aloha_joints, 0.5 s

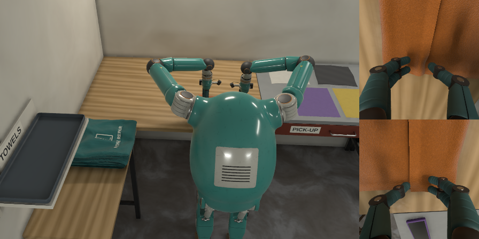R joints 120 58 -92 114 95 -75 80, 453 -96 843, 2 0 -100, 100 1 2, 36, tips 0 -27 145, 12 26 146, -12 26 146. L joints 109 60 -78 112 92 -84 76, 470 119 845, 1 0 -100, -100 -1 -1, 36, tips 0 27 145, 12 -26 147, -12 -26 146. Torso joints 385. Base. Camera -1242 187 2074, 77 4 -63, 5 -100 0
[1.910, 1.050, -1.370, 1.947, 1.607, -1.459, 1.329, 0.28, 0.000, 0.027, 0.145, 0.012, -0.026, 0.147, -0.012, -0.026, 0.146, 2.099, 1.014, -1.599, 1.995, 1.665, -1.301, 1.404, 0.29, 0.000, -0.027, 0.145, 0.012, 0.026, 0.146, -0.012, 0.026, 0.146, 0.385, 0.000, 0.000, 0.000]

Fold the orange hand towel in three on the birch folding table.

[1.921, 1.048, -1.362, 1.945, 1.620, -1.470, 1.331, 0.29, 0.000, 0.027, 0.145, 0.012, -0.026, 0.147, -0.012, -0.026, 0.147, 2.101, 0.998, -1.588, 1.956, 1.714, -1.322, 1.372, 0.29, 0.000, -0.027, 0.145, 0.012, 0.027, 0.147, -0.012, 0.026, 0.146, 0.385, 0.000, 0.000, 0.000]
